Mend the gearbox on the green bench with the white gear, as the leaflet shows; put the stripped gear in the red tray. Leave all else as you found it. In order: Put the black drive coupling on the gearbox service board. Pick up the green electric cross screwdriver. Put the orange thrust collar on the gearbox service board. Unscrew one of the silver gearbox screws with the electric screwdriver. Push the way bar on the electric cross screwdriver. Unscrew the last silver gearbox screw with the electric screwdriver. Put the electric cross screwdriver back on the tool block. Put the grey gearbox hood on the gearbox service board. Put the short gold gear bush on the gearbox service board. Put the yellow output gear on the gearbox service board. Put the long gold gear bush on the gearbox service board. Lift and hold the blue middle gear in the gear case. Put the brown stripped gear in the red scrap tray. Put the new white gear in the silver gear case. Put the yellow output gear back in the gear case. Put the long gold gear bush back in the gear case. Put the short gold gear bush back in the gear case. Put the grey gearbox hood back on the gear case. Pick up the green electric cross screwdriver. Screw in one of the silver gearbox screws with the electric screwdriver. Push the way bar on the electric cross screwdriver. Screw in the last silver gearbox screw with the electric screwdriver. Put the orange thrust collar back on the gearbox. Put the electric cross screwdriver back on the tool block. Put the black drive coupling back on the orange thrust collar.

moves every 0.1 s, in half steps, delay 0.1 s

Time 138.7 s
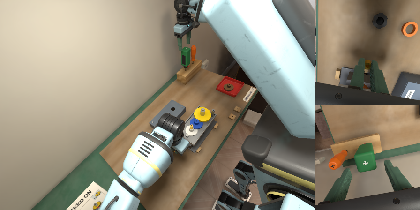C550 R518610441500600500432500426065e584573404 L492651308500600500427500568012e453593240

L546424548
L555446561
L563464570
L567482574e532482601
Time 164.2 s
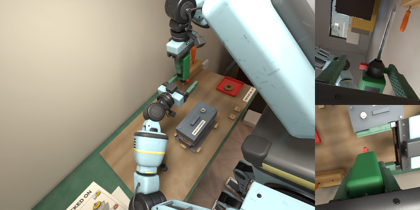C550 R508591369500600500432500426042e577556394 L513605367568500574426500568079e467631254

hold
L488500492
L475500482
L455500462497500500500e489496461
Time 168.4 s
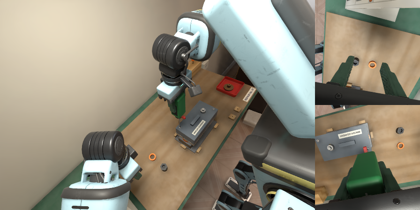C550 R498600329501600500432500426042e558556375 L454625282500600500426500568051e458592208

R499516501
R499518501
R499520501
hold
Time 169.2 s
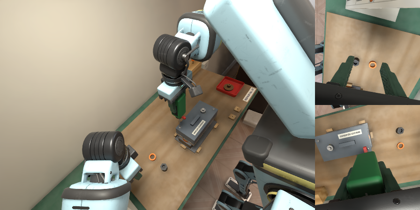C550 R498600329500600500432500426042e558556375 L455625282500600500426500568051e458593208

R499520501
hold
R499520501
hold
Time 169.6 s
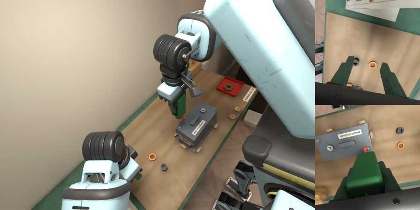C550 R498600329500600500432500426042e558556375 L455625282500600500426500568051e458593208

R499520501
hold
R499520501
hold
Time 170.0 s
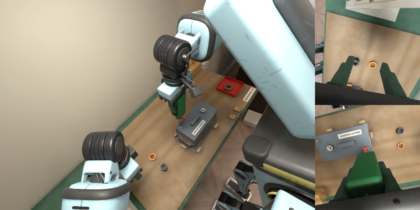C550 R498601329500600500432500426042e558556375 L455625282500600500426500568051e458592208

R499522501
hold
hold
hold
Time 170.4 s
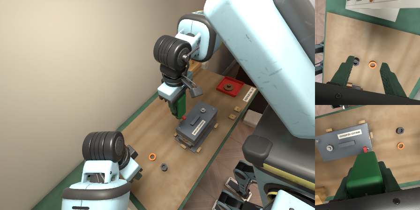C550 R498601329500600500432500426042e558556375 L455625282500600500426500568051e458592208

hold
hold
R499520501
hold
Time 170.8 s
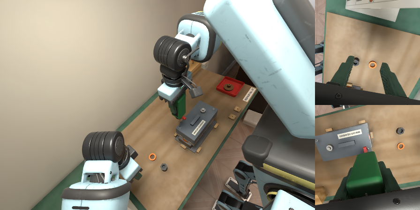C550 R498601329500600500433500426042e558556376 L455625282500600500426500568051e458592208

hold
R499522501
hold
hold
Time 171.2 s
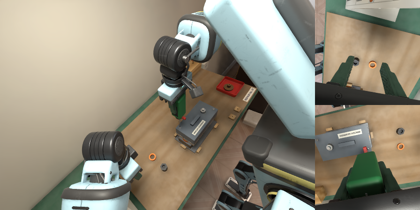C550 R498601329500600500434500425042e558556375 L455624282500600500426500568051e458592208

R497520503
hold
hold
R499518501500500500500
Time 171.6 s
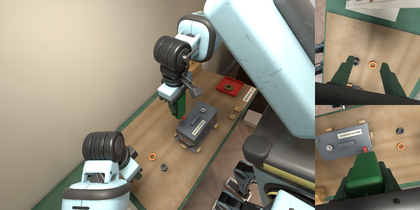C550 R498601329500600500433500426042e558556375 L455625282500600500426500568051e458592208

R499516501500498500500
R499512501500492500500
R499504501500490500500 L499502501
R497488500500492500500 L501512507
R500472500 L503524516
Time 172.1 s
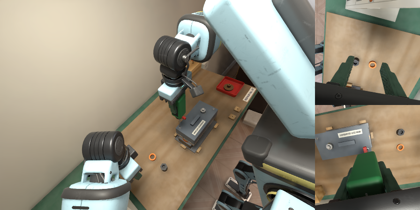C550 R498601329500600500436500423042e558557376 L454625282500600500426500568051e458593208

R511462506501500501500 L510546529
R529466514500502500500 L513566542e491518529
R553476525500504500500 L516578548
R573486536500504500500 L516582553
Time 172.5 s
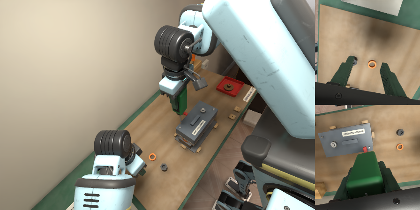C550 R501595330500600500437500422042e561554377 L456634288500600500426500568051e457596212

R587490543500504500500e568490563 L517586555
R590494543e573492560 L517586552
R593494543499504499500e578498559 L516582548
R591496541500504497500e578502554 L513574545
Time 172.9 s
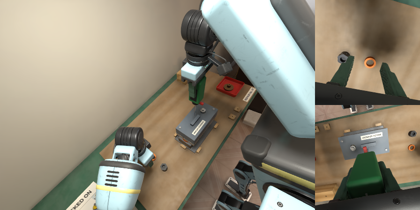C550 R518593339499600500435500424042e574552390 L460652299500600499426500568051e456603222

R584500540501504499500e573504545 L510552534
R573506534499504499500e565512539 L507534520
R548510521e545510526 L502514509
R524516511 L501506501
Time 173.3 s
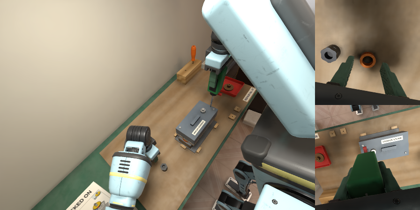C550 R536593347499600500433500426042e590554400 L462664307500600500426500568051e456609230

R508510503501500499500
hold
R499498499
hold
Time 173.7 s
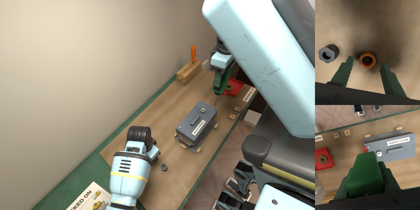C550 R540596348500600500432500426042e593555402 L462665307500600500426500568051e456609230

hold
hold
R499502499
R497508497
R497512497
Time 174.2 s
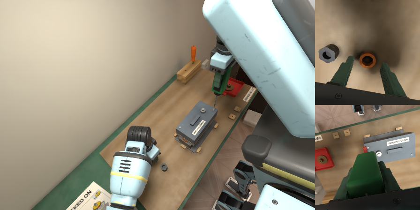C550 R539596348500600500432500426042e593555402 L462665307500600500426500568051e456609230

R497512500
R500510500
R500510500
R500512500
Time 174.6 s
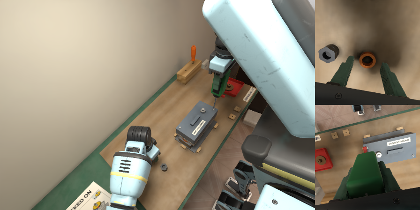C550 R539599348500600500432500426042e592556402 L462665307500600500426500568051e456609230

R500512500
R500514500
R500516500
R500518500
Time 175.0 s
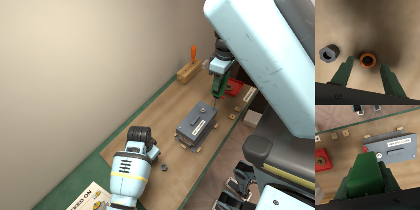C550 R539600348500600500432500426042e592557402 L462665307500600500426500568051e456609230

hold
R499518501
hold
R499520501
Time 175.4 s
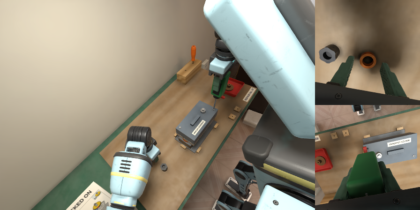C550 R539600348500600500432500426042e592557402 L463665307500600500426500568051e456610230

hold
hold
hold
hold
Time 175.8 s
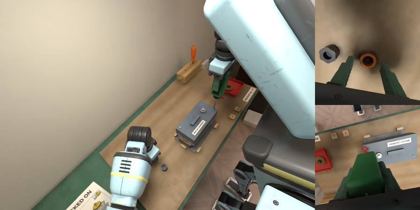C550 R539601348500600500432500426042e592557402 L463665307500600500426500568051e456610230

hold
hold
hold
hold
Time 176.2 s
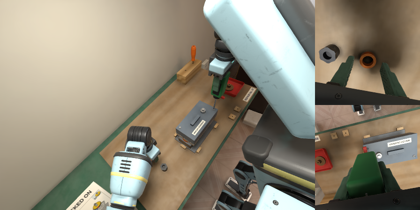C550 R539601348500600500432500426042e592557402 L462665307500600500426500568051e456610230

R500518500
hold
R501518501
hold
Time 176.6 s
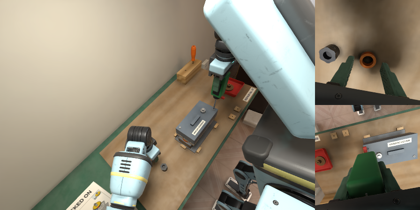C550 R539601348500600501432500426042e592557402 L462665307500600500426500568051e456609230

R499520501
hold
hold
hold
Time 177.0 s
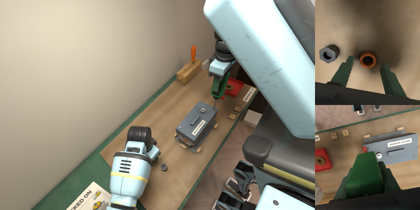C550 R539601348500600501433501426042e592558402 L462665307500600500426500568051e456609230

R501518501
hold
R501520501
hold
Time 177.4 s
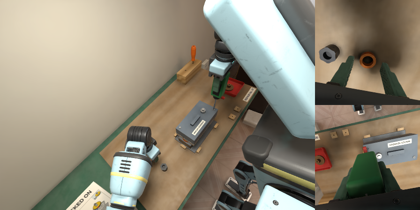C550 R539601348500600501434500425042e591558403 L462665307500600500426500568051e456609230

hold
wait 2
L500510503
L500520503
L499526501
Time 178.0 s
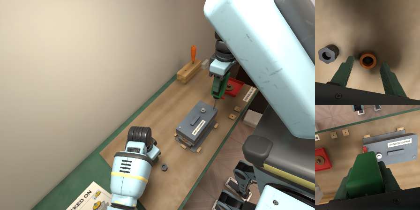C550 R539601348500600501433500425042e592558403 L463666307500600500426500568051e456610230

L499524501
L499514501
hold
hold
